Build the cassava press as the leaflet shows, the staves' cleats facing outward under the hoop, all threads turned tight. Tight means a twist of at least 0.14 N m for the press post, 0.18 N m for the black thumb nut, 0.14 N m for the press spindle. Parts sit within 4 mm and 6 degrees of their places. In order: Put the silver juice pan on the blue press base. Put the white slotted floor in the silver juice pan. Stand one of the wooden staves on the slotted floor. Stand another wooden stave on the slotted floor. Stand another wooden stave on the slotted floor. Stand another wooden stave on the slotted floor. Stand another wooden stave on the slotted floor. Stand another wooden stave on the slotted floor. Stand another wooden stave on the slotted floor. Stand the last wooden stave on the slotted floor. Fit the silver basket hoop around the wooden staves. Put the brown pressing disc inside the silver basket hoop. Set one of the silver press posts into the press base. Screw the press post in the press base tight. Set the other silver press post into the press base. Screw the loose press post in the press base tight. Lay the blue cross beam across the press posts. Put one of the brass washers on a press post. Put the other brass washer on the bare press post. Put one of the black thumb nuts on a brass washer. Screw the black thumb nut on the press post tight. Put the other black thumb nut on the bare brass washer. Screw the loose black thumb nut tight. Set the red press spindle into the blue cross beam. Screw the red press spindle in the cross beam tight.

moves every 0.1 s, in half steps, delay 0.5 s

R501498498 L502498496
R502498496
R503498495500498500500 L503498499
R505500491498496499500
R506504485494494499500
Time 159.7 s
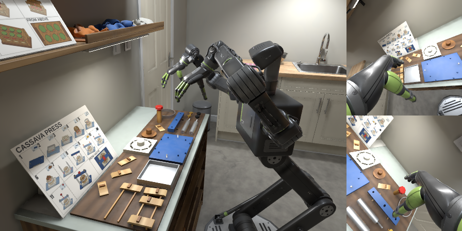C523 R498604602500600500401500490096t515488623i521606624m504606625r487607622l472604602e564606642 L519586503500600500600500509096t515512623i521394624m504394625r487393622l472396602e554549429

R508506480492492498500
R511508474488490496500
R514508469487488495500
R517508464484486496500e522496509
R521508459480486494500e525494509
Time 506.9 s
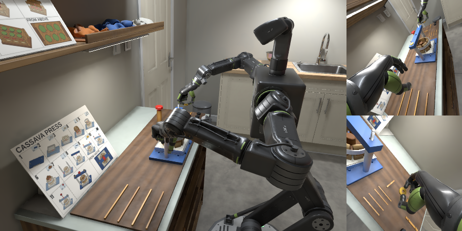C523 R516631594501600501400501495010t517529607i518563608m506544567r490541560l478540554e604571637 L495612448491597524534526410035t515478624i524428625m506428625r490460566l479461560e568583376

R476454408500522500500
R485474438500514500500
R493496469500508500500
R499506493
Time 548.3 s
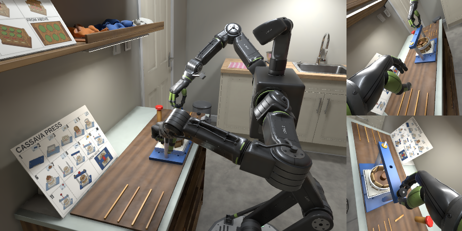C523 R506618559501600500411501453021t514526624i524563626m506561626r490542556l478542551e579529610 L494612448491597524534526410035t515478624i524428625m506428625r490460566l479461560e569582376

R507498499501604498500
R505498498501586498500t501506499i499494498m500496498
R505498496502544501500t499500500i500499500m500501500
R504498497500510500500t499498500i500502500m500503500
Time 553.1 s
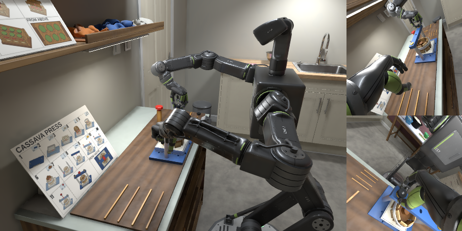C523 R507618558501600500599499483021t514524624i524561625m506559625r490540560l479540554e545564595 L495612448491597524534526410035t515478624i524428625m506428625r490460566l479461560e569582376

R505498507499616502500t507531489i496484494r499501499
R505498507499612502500e579466553
R505498507497608501500e572454535
R506498505498596499500t509530489m497482491r500501500e555444515
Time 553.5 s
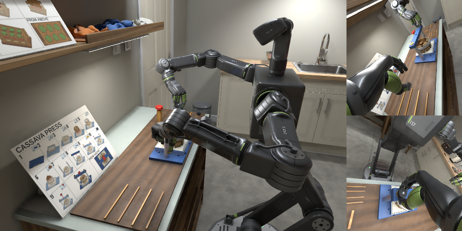C523 R507618558501600500565500424020t513524624i524560625m507559625r490541557l478541552e553564608 L495612448491597524534526410035t515478624i524428625m506428625r490460566l479461560e569583376

R509498505498582499500e539434495
R509498505500574500500e526420475
R510496503500566500500e515406454
R511496501500558500500
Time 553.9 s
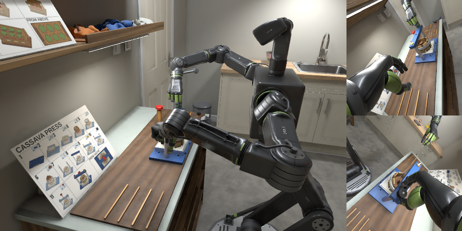C523 R506618558501600500477500403020t512525624i525560626m509560626r490542556l478542551e573556623 L495612448491597524534526410035t515478624i524428625m506428625r490460566l479461560e569583376

R512498499501550498500e498414431
R512498499501546498500t508530490i496482493m495481490e497444446
R512498499501546498500e494476472
R512498499501554498500e488506498
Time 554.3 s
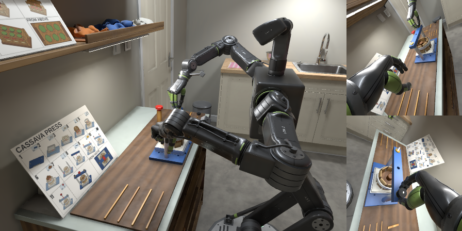C523 R505618559501600499430500429020t514525624i525560626m510560626r490543556l478542551e578545621 L494612448491597524534526410035t515478624i524428625m506428625r490460566l479461560e569583376

R512500499501570498500e474530511
R510500498501584498500e457544509
R508500497501598498500e437548492
R508500497501606498500t504525492i496483493m498485493
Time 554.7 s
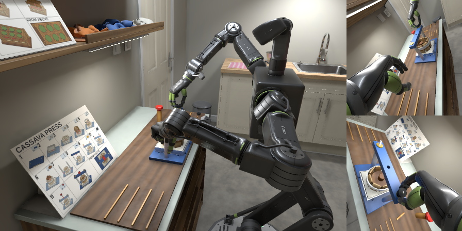C523 R505618559501600499408500462020t514525624i525560626m509560626r490543556l478542551e579528609 L494612448491597524534526410035t515478624i524428625m506428625r490460566l479461560e569583376

R506500497500576500500t501511498i498493498m499494498
R506498497501530498500t499500500i500501500m501502500
R505498498501504498500t499498500i501503500m501504500
R505500498500494500500t500496500i501504500m501505500
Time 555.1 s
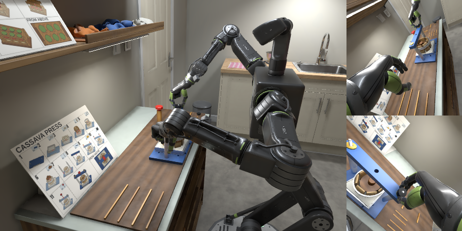C523 R506618560501600499401501511020t517526624i525562626m507559626r490543556l478542551e575533610 L495612448491597524534526410035t515478624i524428625m506428625r490460566l479461560e569583376

R503500499500474500500t499491500i500510499m500512500r500499502l501498502
R501498498500450500500t498496500i499510498m500512499r500498506l500499503
R502498501500426500500t498500500i499506499r500499505l501498505
R504500502500408500500i499500500m500501500r500499503l500499504
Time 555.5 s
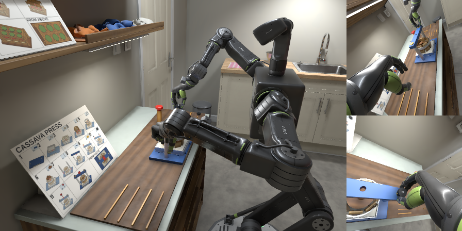C523 R506618560500600499420501560022t517525624i524563626m506560626r490543556l478542551e565536604 L495612448491597524534526410035t515478624i524428625m506428625r490460566l479461560e569583376

R504498502501408503500m500498500r500500502e549530557
R504496502501418503500t500501500i500498500r500500502l500500502
R502496501499426502500r500500502
R500498500499430502500i500499500r500500502l500500502
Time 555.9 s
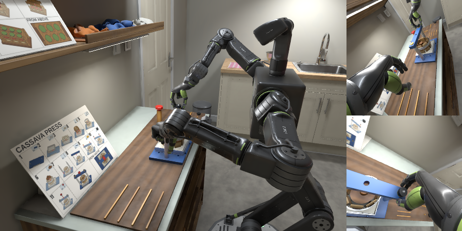C523 R506618559501600499410501543039t516518624i524573626m506572626r490542559l478541553e568537608 L495612448491597524534526410035t515478624i524428625m506428625r490460566l479461560e569582376

R500498500499432502500r500500502e505558530
R504498502499432502500
R504500505500432500500r500499501l501500501
R503498504502426501500r500499501
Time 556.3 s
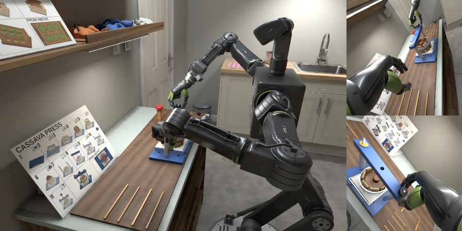C523 R507618559501600500404501474036t515521624i524573625m506572625r490541563l478540557e578545621 L495612448491597524534526410035t515478624i524428625m506428625r490460566l479461560e569582376

R503498499502418501500
R504500497499412502500
R503500499500400500500e435534464
R504500500502388501500
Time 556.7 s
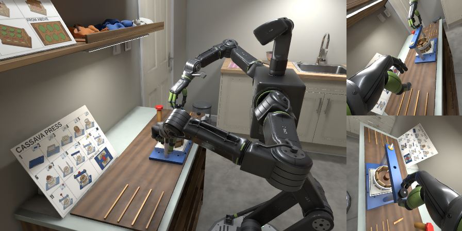C523 R507618558501600499424501435036t515521624i524572625m506572625r490541565l478540559e579554626 L495612448491597524534526410035t515478624i524428625m506428625r490460566l479461560e568582376

R504498497502382501500e418516432
R503500499500384500500
R504498502502386501500e427504419
R505500503502384501500t500505500i500495500m500495500
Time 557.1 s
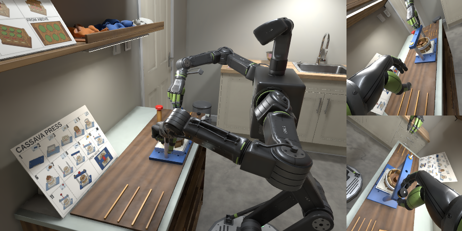C523 R507618558501600500473500404036t515521624i524572625m506572625r490540566l479540559e572565625 L495612448491597524534526410035t515478624i524428625m506428625r490460566l479461560e569582376

R504498502504382502500e451480418
R504500502504398502500t499500500i500495500e463452424
R504496502504444502500t499499500i500494500m500495500
Ri500495500
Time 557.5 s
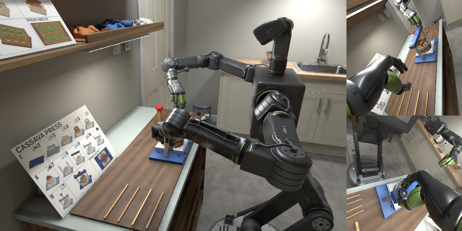C523 R507618558501600499554499416036t515521624i524572625m506572625r490540566l479540559e556569612 L495612448491597524534526410035t515478624i524428625m506428625r490460566l479461560e569582376

Ri500494500m500495500
Ri500494500m500495500
Ri500494500m500495500
Ri500499499m500495500
